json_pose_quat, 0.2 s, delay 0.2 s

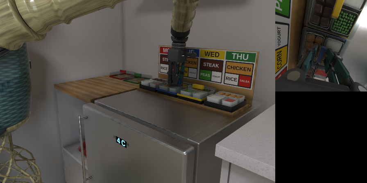R 798 -166 80, 0 8 -100, -99 -16 -1, 32. Base. Camera 76 -925 315, 53 80 -27, 83 -56 -1
{"arm": {"position": [0.798, -0.166, 0.080], "rotation": [0.029, -0.761, 0.647, 0.024], "gripper": 0.032}, "base": [0.000, 0.000, 0.000]}

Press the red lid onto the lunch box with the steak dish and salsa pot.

{"arm": {"position": [0.797, -0.136, 0.121], "rotation": [0.003, -0.762, 0.648, -0.003]}}
